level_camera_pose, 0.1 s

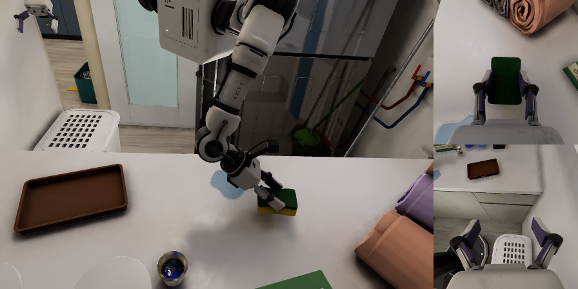R -599 293 946, 15 60 -78, -98 2 -18, 96. L 187 483 430, 79 61 -10, -11 -1 -99, 50. Camera 1475, 5 62 79, 100 -8 0
R350573486515560422402502482096 L547621358579561490489499401050

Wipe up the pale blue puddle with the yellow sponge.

R350573487515560421402502482096 L535620367573561471464498407044
